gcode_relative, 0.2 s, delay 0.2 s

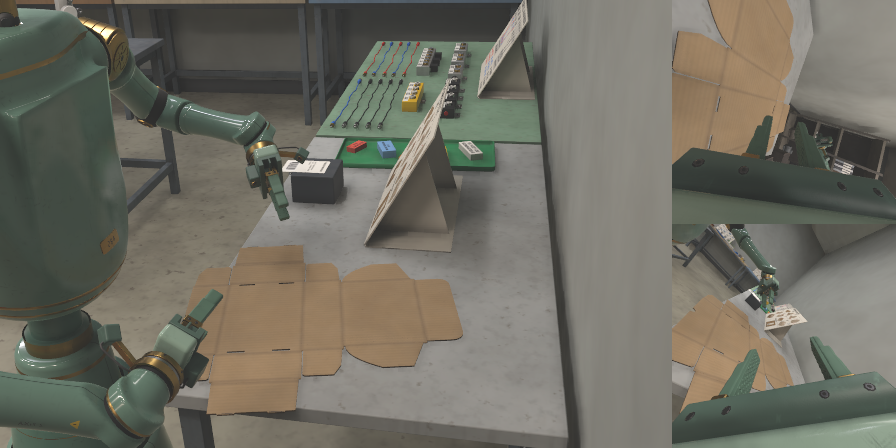R 401 -195 194, 13 99 5, 44 -10 89, 71. L 395 239 163, 48 -75 -46, 14 -46 88, 32. Base. Camera 806 -1053 805, -20 87 -45, 98 21 -4

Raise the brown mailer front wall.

T2 G91 G1 X-50.5 Y6.5 Z-23.4 A-5.8 B-2.4 C4.3 S39.2
